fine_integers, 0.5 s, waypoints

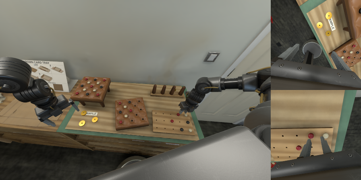R 363 -475 85, 0 0 -100, -15 -99 0, 32. L 440 270 284, 0 0 -100, 48 -88 0, 110. Base. Head -16 49. Camera 125 -22 747, 63 -18 -75, -27 -96 0
36340,-47545,8527,-31313,2377,-36,3162,43991,27014,28397,30420,7778,-43,11000,0,0,0,-2771,8498

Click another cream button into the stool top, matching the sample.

35008,-51286,8468,-31339,2393,-49,3162,44017,27099,28364,30419,7778,-46,11000,8,0,1,-2761,8498
